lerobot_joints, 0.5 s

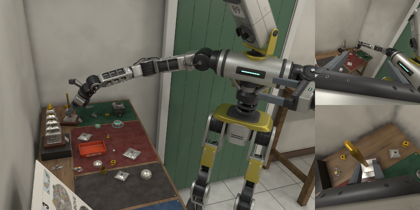R joints -3 71 6 55 -131 48 39, 340 -805 67, 27 -57 -77, -90 -44 1, 29. L joints 58 31 -20 93 -50 84 -35, 420 88 441, -25 -97 -7, -96 24 12, 110. Torso joints 424. Base. Camera 1244 84 750, -81 -36 -46, -43 90 6
{"right_j1.pos": -3.4, "right_j2.pos": 70.9, "right_j3.pos": 6.3, "right_j4.pos": 54.5, "right_j5.pos": -131.5, "right_j6.pos": 48.2, "right_j7.pos": 39.1, "right_grip.pos": 27, "left_j1.pos": 58.3, "left_j2.pos": 31.0, "left_j3.pos": -19.9, "left_j4.pos": 92.5, "left_j5.pos": -49.8, "left_j6.pos": 84.1, "left_j7.pos": -35.4, "left_grip.pos": 100, "t1.pos": 423.5, "forward.pos": 0.0, "left.pos": 0.0, "turn_left.pos": 0.0}

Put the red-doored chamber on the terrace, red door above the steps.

{"right_j1.pos": -0.4, "right_j2.pos": 68.8, "right_j3.pos": 3.8, "right_j4.pos": 51.8, "right_j5.pos": -132.8, "right_j6.pos": 46.2, "right_j7.pos": 38.3, "right_grip.pos": 42, "left_j1.pos": 58.4, "left_j2.pos": 30.9, "left_j3.pos": -20.0, "left_j4.pos": 92.5, "left_j5.pos": -49.9, "left_j6.pos": 84.1, "left_j7.pos": -35.4, "left_grip.pos": 100, "t1.pos": 423.4, "forward.pos": 0.3, "left.pos": 0.1, "turn_left.pos": 0.0}
